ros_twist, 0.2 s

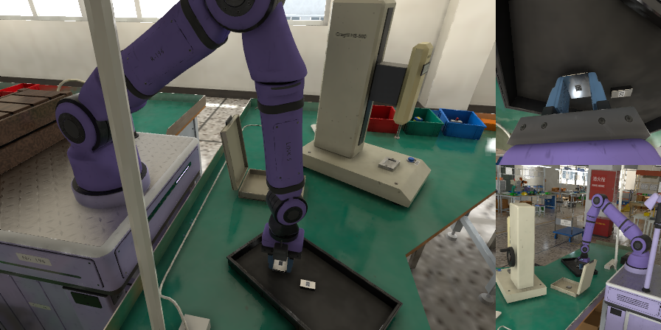R 699 -117 27, 0 0 -100, 100 -4 0, 34. Camera 719 -629 614, -17 84 -51, 98 20 0

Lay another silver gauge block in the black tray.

twist: {linear: {x: 0.003, y: 0.001, z: -0.034}, angular: {x: 0.00, y: 0.00, z: 0.00}}
gripper: {position: 0.000}
